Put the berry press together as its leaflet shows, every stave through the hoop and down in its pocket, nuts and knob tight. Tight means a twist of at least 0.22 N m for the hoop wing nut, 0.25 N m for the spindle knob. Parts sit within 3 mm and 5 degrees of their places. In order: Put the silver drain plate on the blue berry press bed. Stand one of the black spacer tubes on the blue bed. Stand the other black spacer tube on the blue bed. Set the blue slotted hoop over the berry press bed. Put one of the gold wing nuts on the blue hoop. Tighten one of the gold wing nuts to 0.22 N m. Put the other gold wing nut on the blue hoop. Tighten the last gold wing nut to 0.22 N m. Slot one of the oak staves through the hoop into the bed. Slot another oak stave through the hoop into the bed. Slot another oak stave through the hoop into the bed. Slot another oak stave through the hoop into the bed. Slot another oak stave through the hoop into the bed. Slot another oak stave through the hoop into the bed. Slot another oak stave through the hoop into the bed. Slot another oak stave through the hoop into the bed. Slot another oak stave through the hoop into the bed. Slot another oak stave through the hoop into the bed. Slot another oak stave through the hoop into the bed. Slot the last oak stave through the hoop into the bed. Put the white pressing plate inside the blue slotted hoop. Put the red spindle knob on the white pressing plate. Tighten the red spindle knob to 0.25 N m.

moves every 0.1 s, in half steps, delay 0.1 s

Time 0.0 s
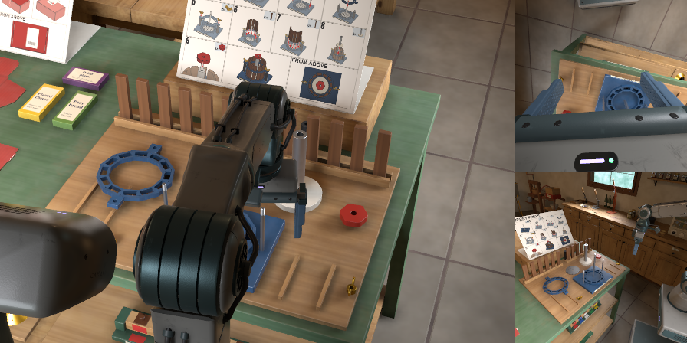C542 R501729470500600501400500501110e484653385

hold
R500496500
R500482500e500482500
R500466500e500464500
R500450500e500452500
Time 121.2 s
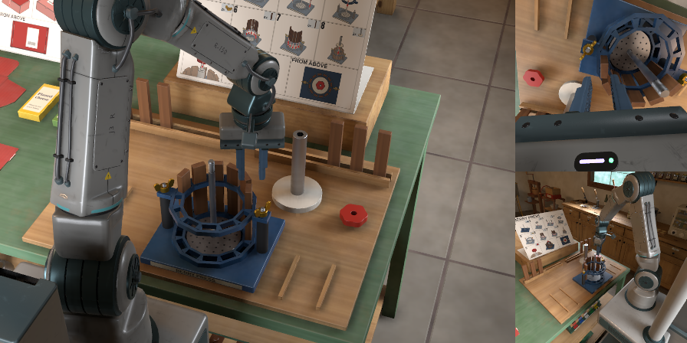C542 R499751530500600501400500492026e450638481

R567484584500442500500
R567500586500446500500
R569510588500450500500
R569516588500454500500
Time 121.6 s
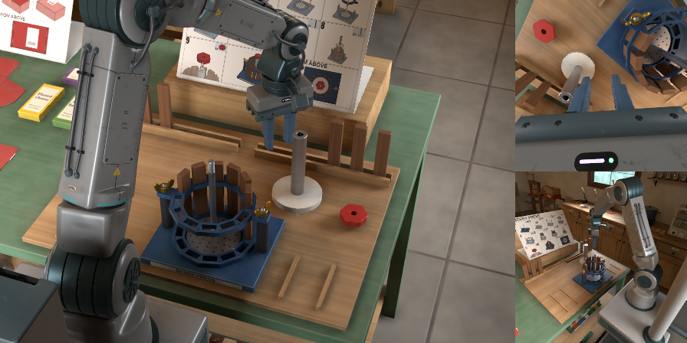C542 R514746549500600500414500449029e460648496

R569520586502456500500
R567522586502456498503
R567524586502456498500
R565526584502456498500e559584557
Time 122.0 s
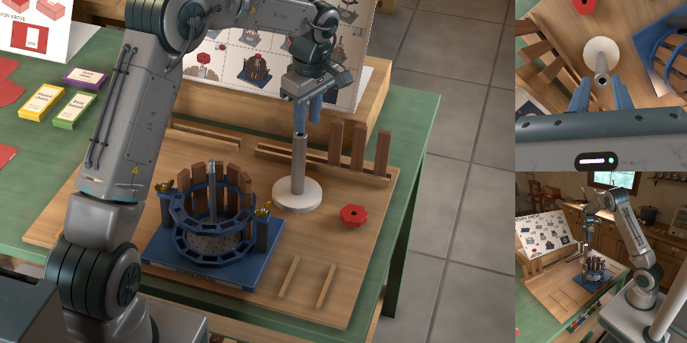C542 R528750566500600500435500424032e473662509

R565528582502456500500e560594553
R554530569502460500500
R540530552502466498500
R524522530502478498500
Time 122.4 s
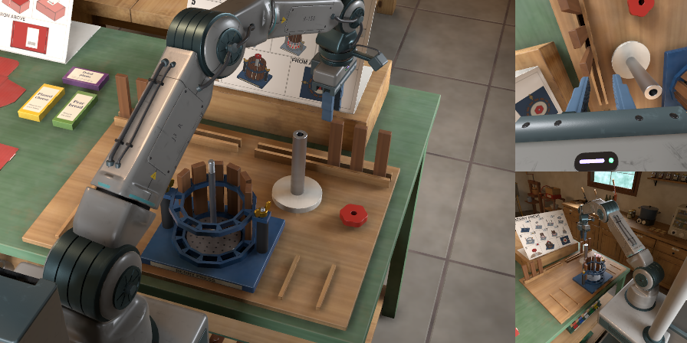C542 R539755580500600500457500410032e482676516

R509510513
hold
R500500500
hold
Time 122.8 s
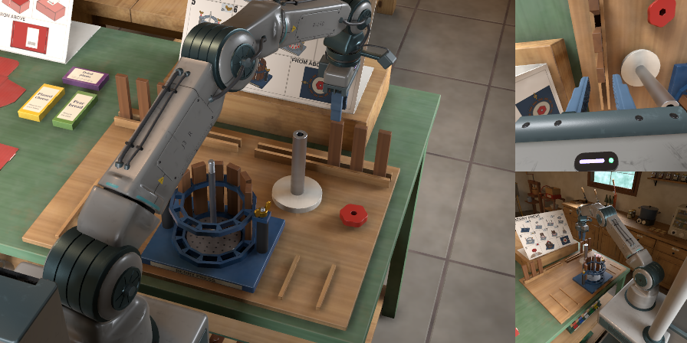C542 R542758584500600501466501406032e485682518

R500510500
R500526500
R500540500
R500544500
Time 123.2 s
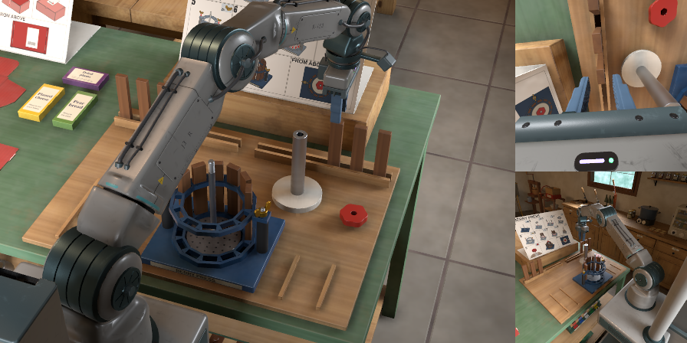C542 R542760584500600501466501406032e485683519

R500534500
R500518500
R500506500500500500468
hold
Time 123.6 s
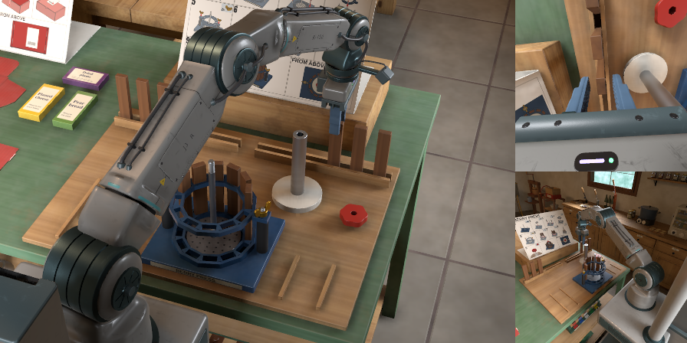C542 R542767584500600501466501406032e486685520

hold
hold
R500488500
R500468500
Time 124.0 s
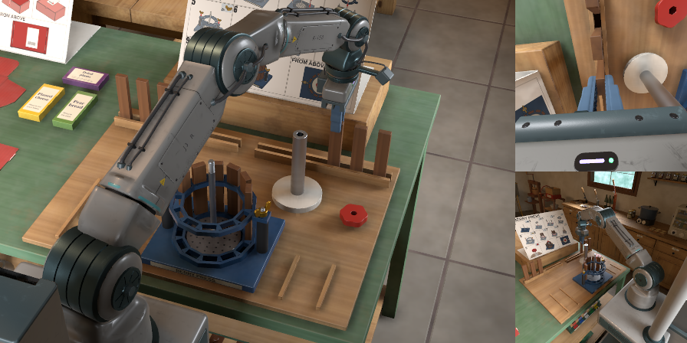C542 R542767584500600501466501406011e486685520

R501450490500504500500
R503444470500516500500
R501442446500530500500
R498438426500542500500
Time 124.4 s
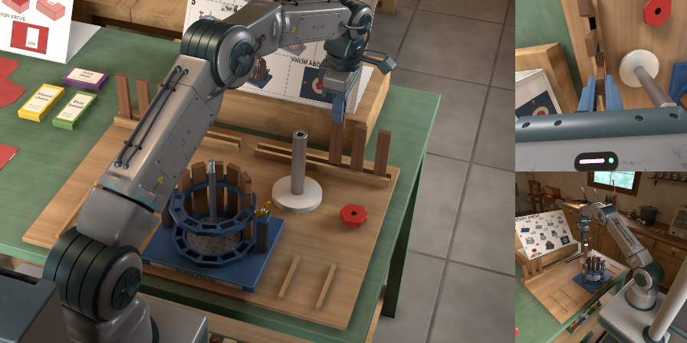C542 R542758580500600501459501409011e485680517

R493434415500550500500
R487432413498554500500
R479432416498556502500e452428452
R473432419498556502500e448432451
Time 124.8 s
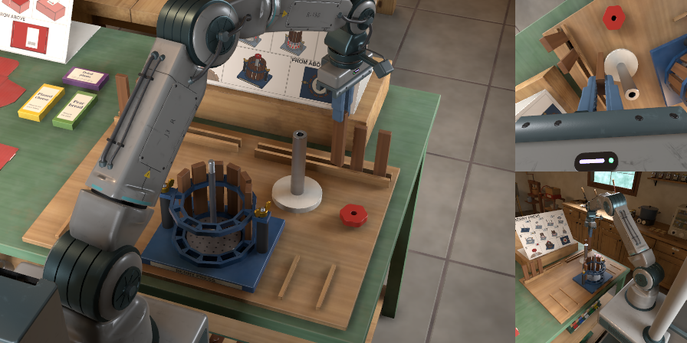C542 R540743561501600501427501432011e476660505

R467430421500554500500e446434445
R458428426500554500500
R448430431498554502500
R439432435498554502500
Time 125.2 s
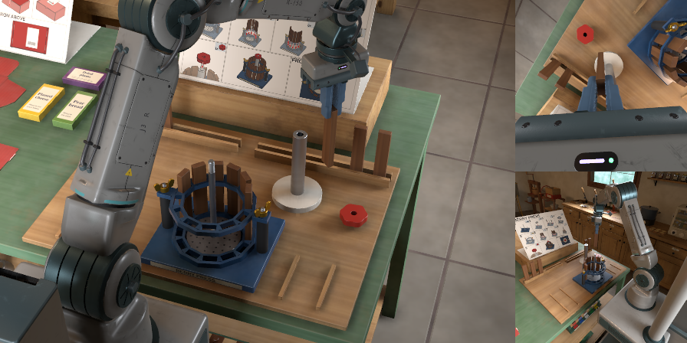C542 R533730548501600501408501461011e467650496

R433440436498556500500
R425452435498560500500
R417470437498562502500
R411490438500564502500
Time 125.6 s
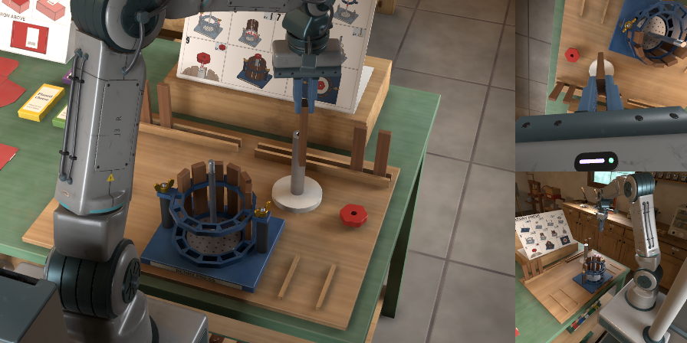C542 R516719533501600501400501506011e453637476

R411510442500564500500
R410528446498562500500
R421544457498554502500
R438552469500542502500
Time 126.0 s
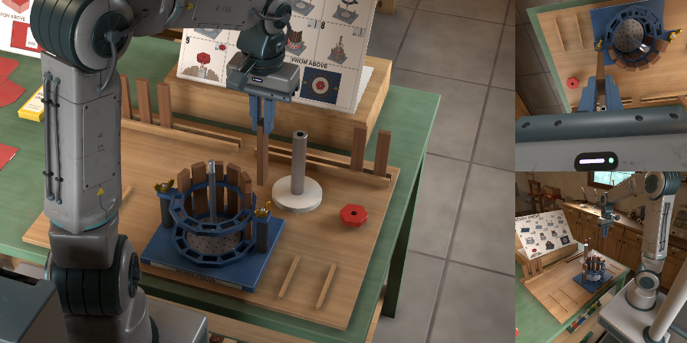C542 R499724522501600500412501547011e447632458

R463552481500526500500
R485550491
R496540498
hold
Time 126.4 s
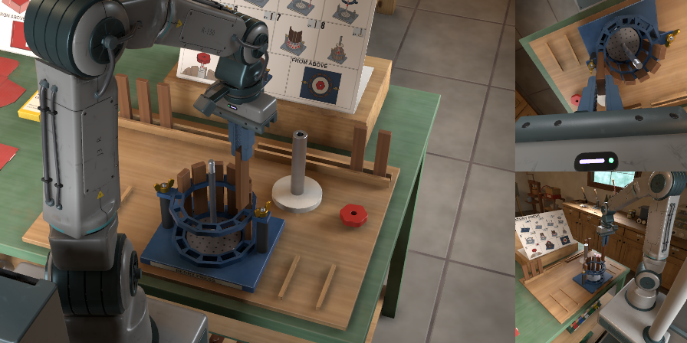C542 R494734519501600500418501557011e447632458

R500504500
hold
hold
R502512498502500502500
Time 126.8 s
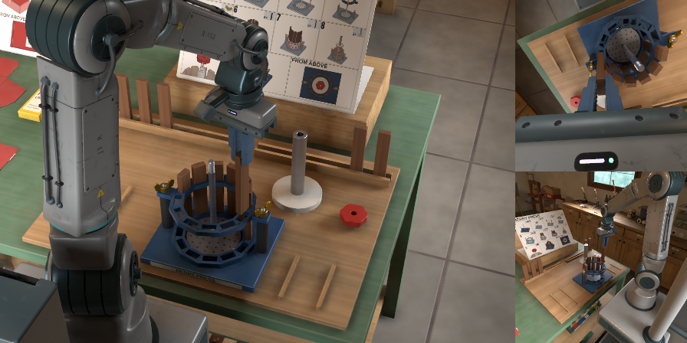C542 R494735519501600500418500557011e447632459

R502524496
R502528498502502502500
R502526500
R502532500
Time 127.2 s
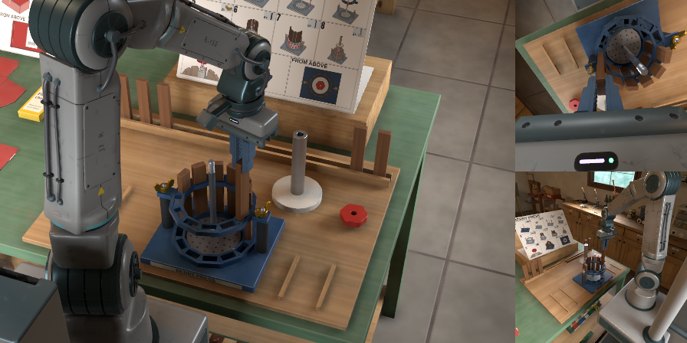C542 R494739519499600501418499557011e447633461

R500546500
R498564502
R500576502
R500572500
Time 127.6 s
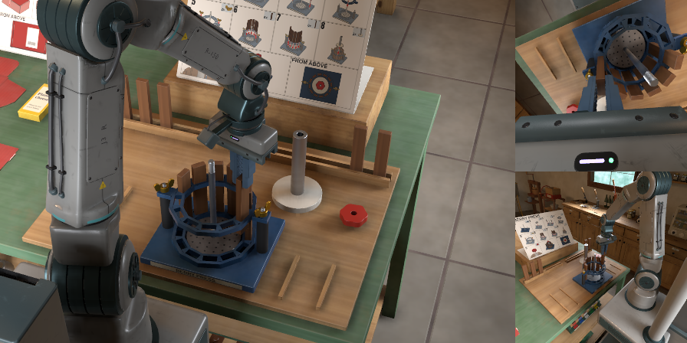C542 R494752519499600501418499557011e449635472

R500556500
R500542500
R500534500
R500520500
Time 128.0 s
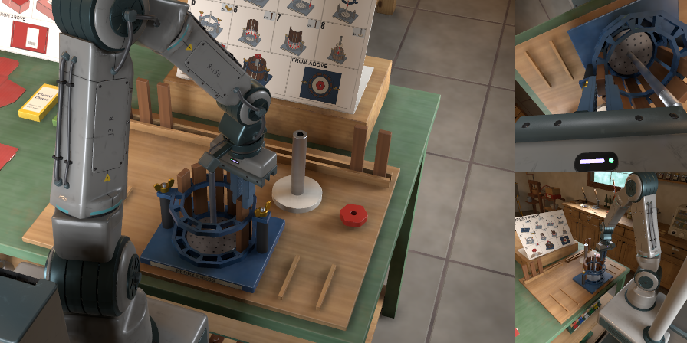C542 R494762519499600501418499557011e451638480

hold
hold
R500502500500500500515
hold
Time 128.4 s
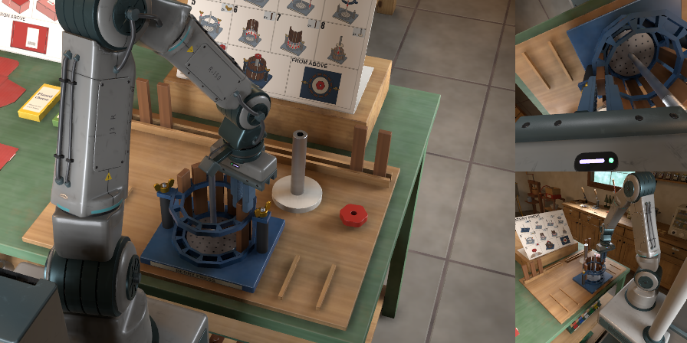C542 R494763519499600501418499557012e451638480

hold
hold
R500496500
R500478500
R504458504500496500500
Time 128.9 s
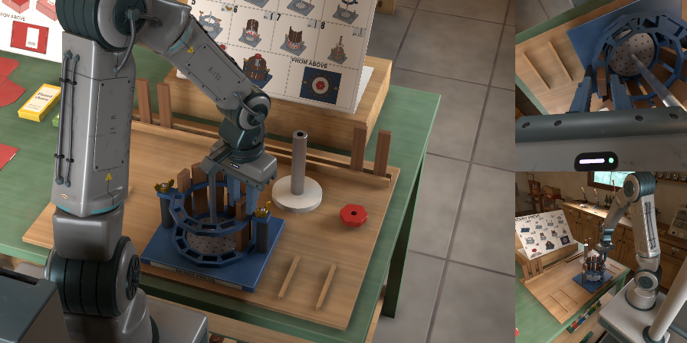C542 R494762519499600501418499557026e451638479

R522456524500474500503e495498494
R548468548500450500500
R568484572498436500500
R577492581500432500500
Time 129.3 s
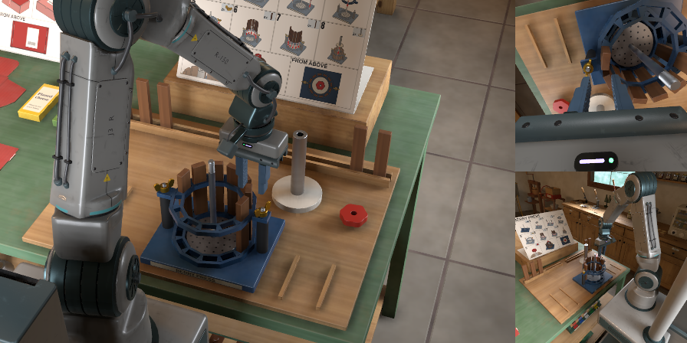C542 R502754528499600501405499531029e452639482

R581498583500430500500
R583502583500430498500
R583504583500430498500
R581504583502432498500
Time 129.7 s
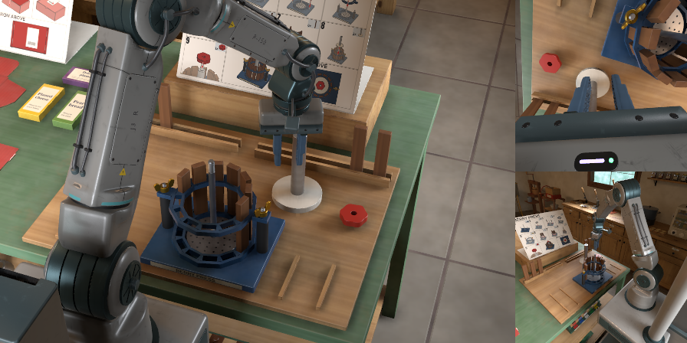C542 R517754543499600500401499488029e461646493

R581506583502434500500
R581506583502434500503
R583508585502432498500
R581508585502430498500
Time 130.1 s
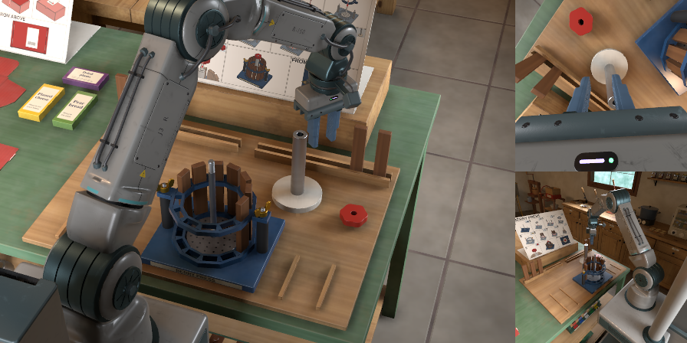C542 R536755562499600500421500439032e478662505

R579512583502430498500
R576516579502434498500
R561520561502444498500
R543520542502456498500
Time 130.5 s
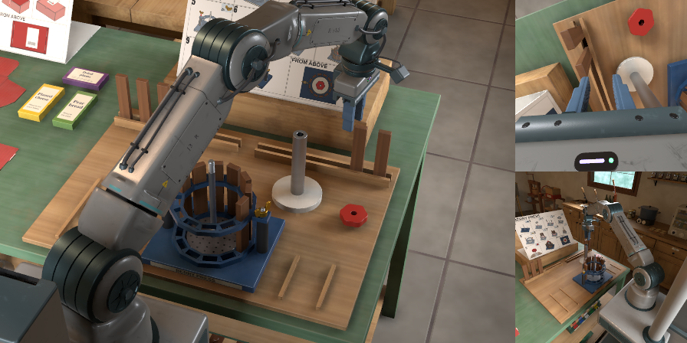C542 R550758576500600500452500412032e490677512

R520512522502474500500
R507504509
hold
hold
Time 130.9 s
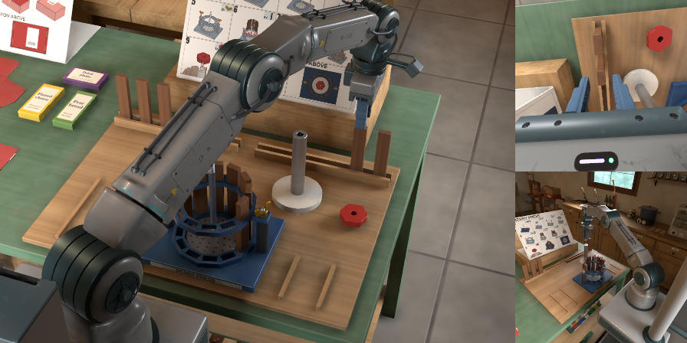C542 R554760580500600501467501406032e496688515

hold
hold
R504518496500500498500
R509534493
R507544493e499510506
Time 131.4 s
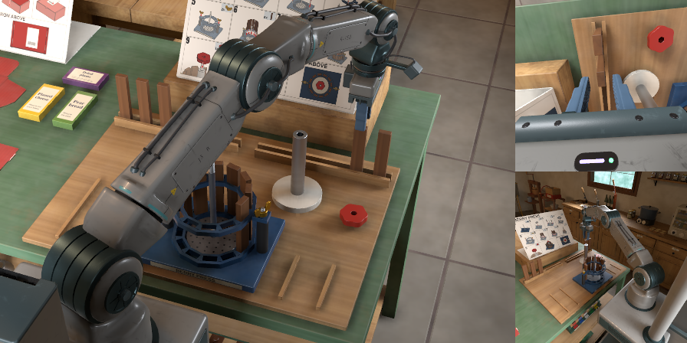C542 R554763579501600501467501406032e496689515

R504540498502498500500
R500528500
R500512500500500500468
R500502498
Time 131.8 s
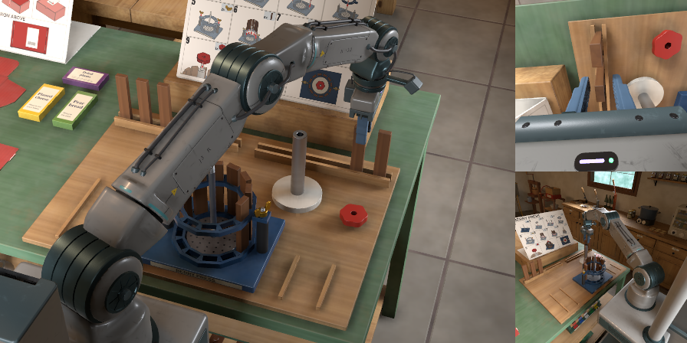C542 R555769579501600501467502406032e496690515

R500500500500500500500
hold
R500496500
R500478500
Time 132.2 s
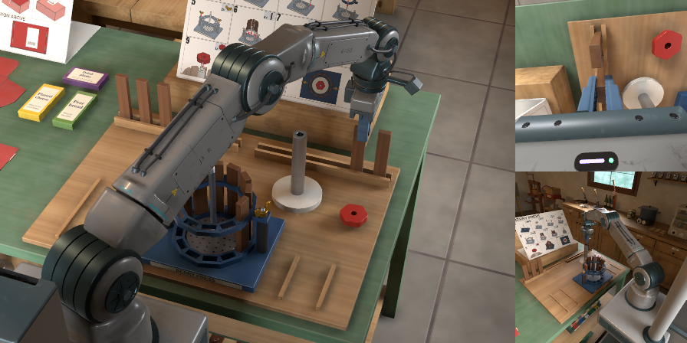C542 R555769579500600502467502406011e496690515

R496456498500502500500
R483442485500516500500
R467438467500534500500
R448438449500552500500
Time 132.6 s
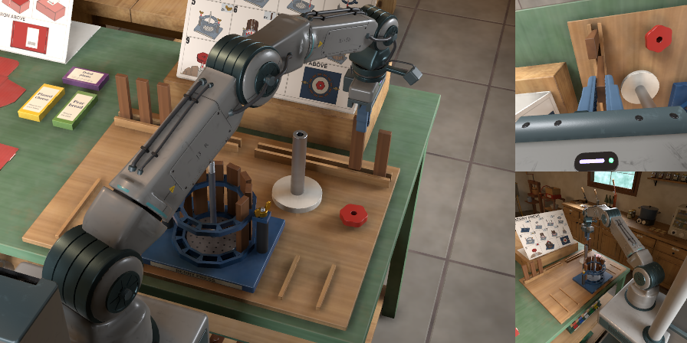C542 R553761577501600502460502408011e495686514

R437436438498562500500
R429440432498568502500
R428442430498570502500
R426446427498570500500
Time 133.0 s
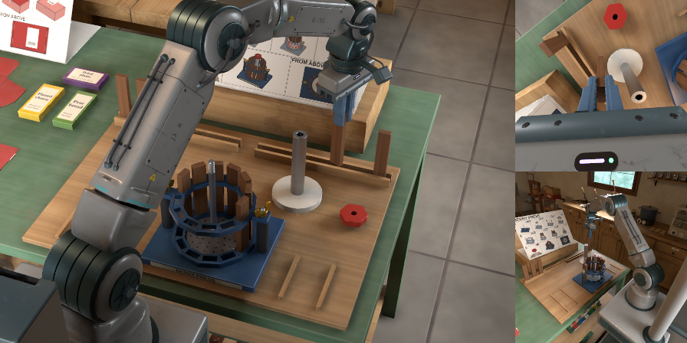C542 R538747563501600501421502439011e478660504

R424448427498570500500
R424450425500570502500e423432443
R424452425500570502500
R424456425498570502500
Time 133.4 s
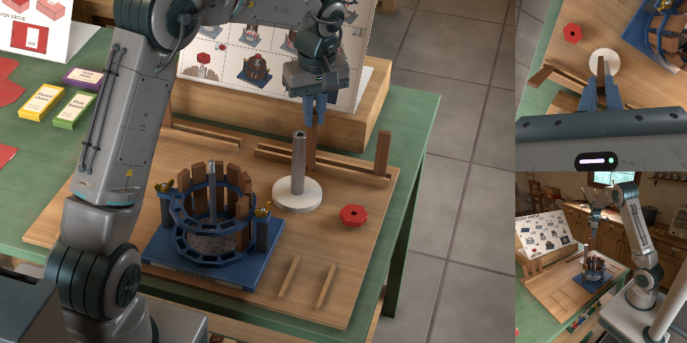C542 R523737548501600502401502484011e462645491

R422458425498570502500
R422460423498570502500
R420462423500570502500
R420466423500574502500
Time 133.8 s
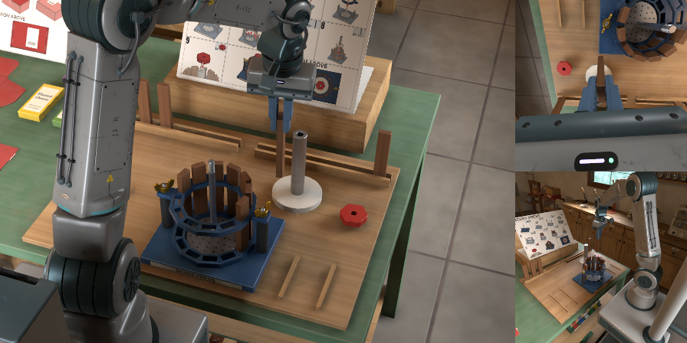C542 R507729532501600501405500533011e451636473

R422472423498578500500
R426484427498580500500
R433498434498578502500
R452520452500566502500
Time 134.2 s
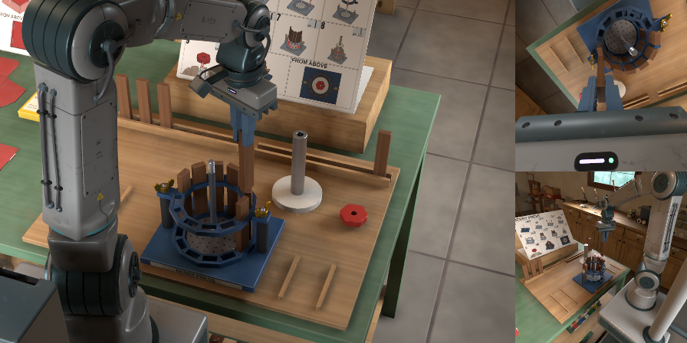C542 R491726518501600501437500577011e447632450

R470542471500552502500
R487554489500530500500
R496552498
R500532500
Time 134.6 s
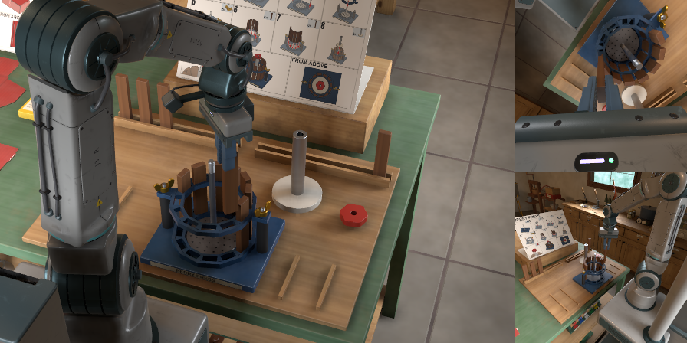C542 R487735514500600501457500590011e447632450

R500512500500500500500
hold
hold
R496510496
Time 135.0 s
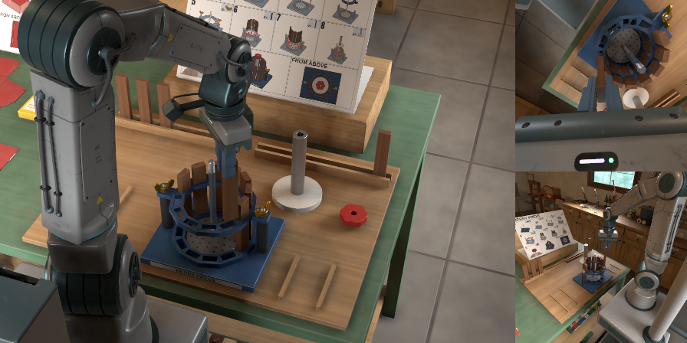C542 R487737514500600501457500590011e447632451

R493522491502498502500
R495528494
R498526498
R500532500
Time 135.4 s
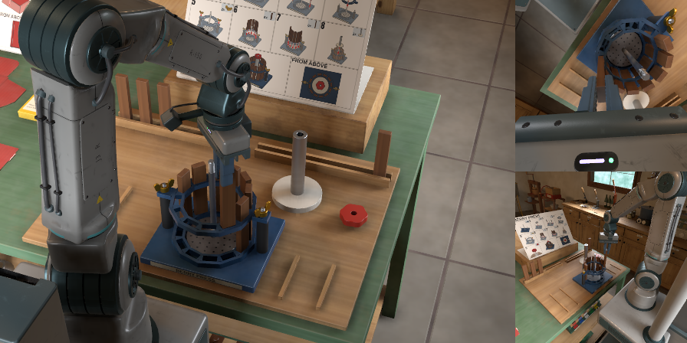C542 R486742513499600501457498590011e447632453

R500544500
R500564500
R500578502
R500572500
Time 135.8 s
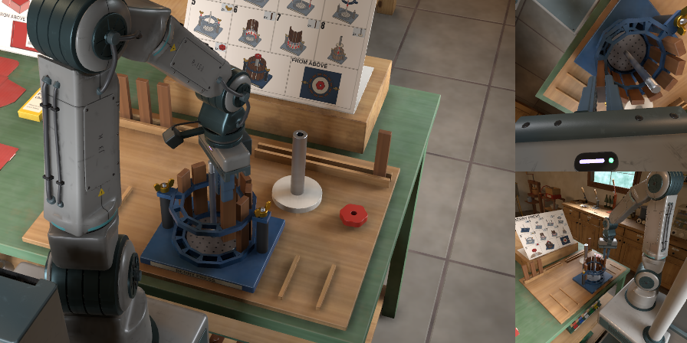C542 R486752513499600501457498590011e447632459

R500556500
R500542500
R500534500
R500520500
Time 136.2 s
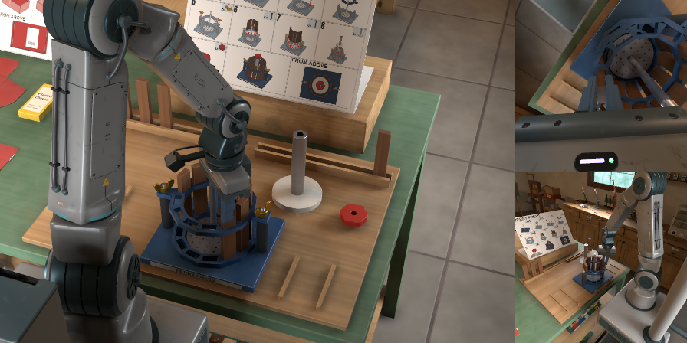C542 R486763513499600501456499590011e449635472

hold
hold
hold
R500502500500500500515
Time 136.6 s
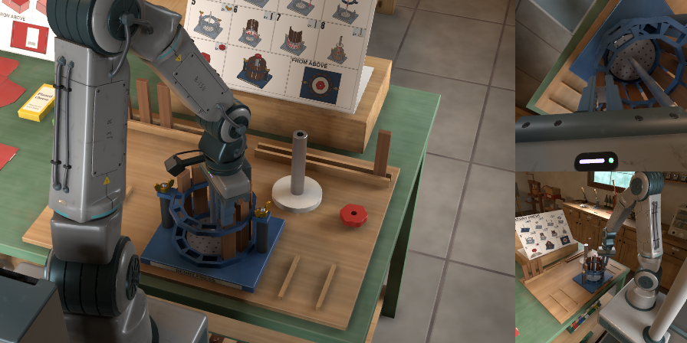C542 R486765513499600501457498590011e450636474

hold
hold
hold
R500488500
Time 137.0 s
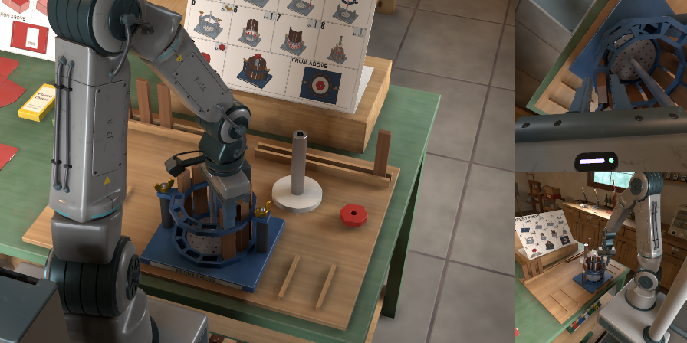C542 R486765513499600502457498590026e450636474

R500466500
R509450507500486500500
R523444518500464500500
R547454538498442498503
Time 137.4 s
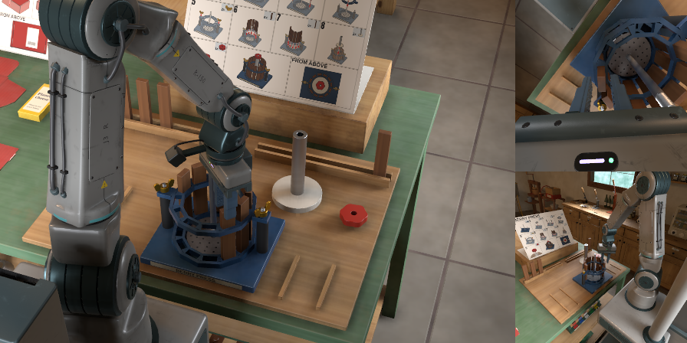C542 R487758514499600502451498587026e449634469

R568468556498428498500
R581482565498424500500
R588492570498424500500
R590498570500426498500
